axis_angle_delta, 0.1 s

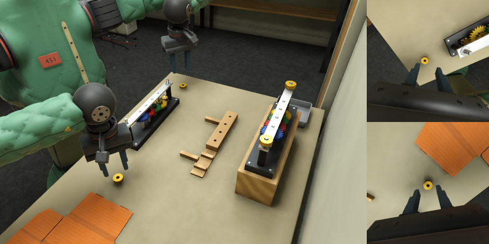R 638 -134 52, 0 0 -100, -36 -93 0, 40. L 467 281 95, 0 0 -100, -42 -91 0, 40. Camera 1105 -322 606, -55 52 -66, 71 70 -5

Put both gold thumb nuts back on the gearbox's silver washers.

right position: 0.1 0.0 -0.1
left position: -0.3 1.2 -3.3; rotation: -0.01 0.01 1.00 10.0
